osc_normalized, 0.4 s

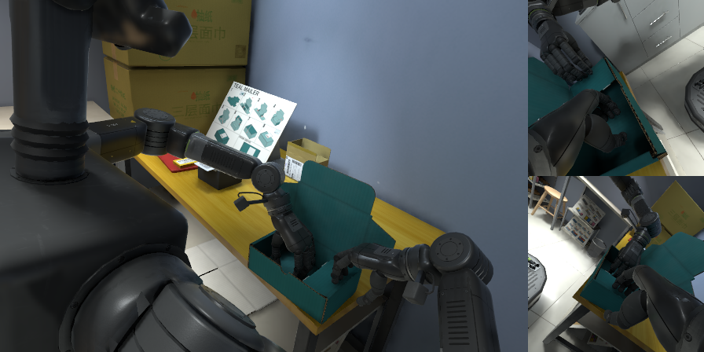R 476 -191 74, 1 25 -97, 4 97 25, 45, tips 15 18 125, 21 78 126, 4 78 125, -12 77 121, -28 79 110. L 479 -32 18, 0 3 -100, 4 100 3, 35, tips 15 -22 124, 21 -72 125, 4 -72 125, -13 -72 122, -27 -74 109. Base. Camera -44 -362 549, 70 57 -43, 67 -74 10

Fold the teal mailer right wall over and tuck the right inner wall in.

[0.009, 0.147, -0.014, 0.000, 0.000, 0.000, 0.06, 0.000, 0.000, 0.000, 0.005, -0.008, 0.002, 0.000, 0.000, 0.000, 0.000, 0.000, 0.000, 0.000, 0.000, 0.000, 0.002, 0.001, -0.002, 0.000, 0.000, 0.000, 0.13, 0.000, 0.000, 0.000, 0.000, 0.000, 0.000, 0.000, 0.000, 0.000, 0.000, 0.000, 0.000, 0.000, 0.000, 0.000, 0.000, 0.000, 0.000]
